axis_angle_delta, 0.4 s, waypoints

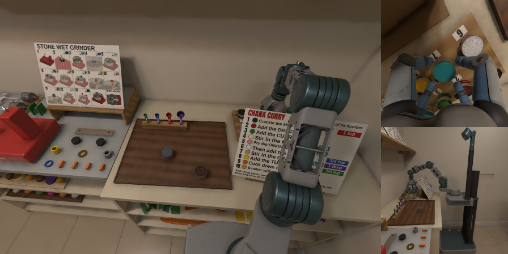R 646 -152 940, -1 1 -100, 99 14 0, 73, tips 0 -46 157, 46 0 157, 0 46 157, -46 0 157. Base. Head 5 48. Camera 19 170 1567, 67 6 -74, 9 -100 0

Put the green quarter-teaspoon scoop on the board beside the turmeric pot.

position: 0.1 0.6 1.8; rotation: -0.04 -0.16 -0.99 0.5; gripper: 7.4; thumb: 0.0 0.0 0.1; index: 0.0 0.0 0.0; middle: 0.0 0.1 0.0; ring: 0.0 0.0 0.0
base: 0.0 0.0 0.0
head: -0.1 0.0
